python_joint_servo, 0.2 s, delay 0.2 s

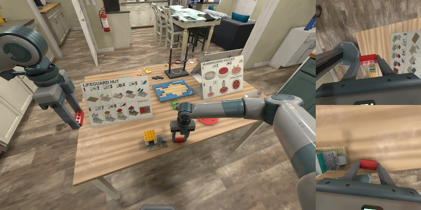R joints 74 32 -104 105 -110 72 -106, 534 -131 15, 0 0 -100, 7 -100 0, 63. L joints 104 63 -87 133 -75 97 -4, 431 303 348, 0 0 -100, 96 27 0, 63. Torso joints 764. Base. Head 0 45. Camera 137 1 712, 71 0 -71, 0 -100 0
right.servo_j([1.292, 0.551, -1.816, 1.834, -1.921, 1.264, -1.842])
right.gripper.move(0.063)
left.servo_j([1.823, 1.099, -1.516, 2.313, -1.301, 1.695, -0.066])
left.gripper.move(0.063)
torso.move(0.764)
base.move(0.000, 0.000, 0.000)
head.move(0.001, 0.781)

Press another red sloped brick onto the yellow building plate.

right.servo_j([1.325, 0.557, -1.812, 1.860, -1.891, 1.284, -1.806])
right.gripper.move(0.053)
left.servo_j([1.821, 1.100, -1.517, 2.315, -1.304, 1.692, -0.065])
left.gripper.move(0.053)
torso.move(0.766)
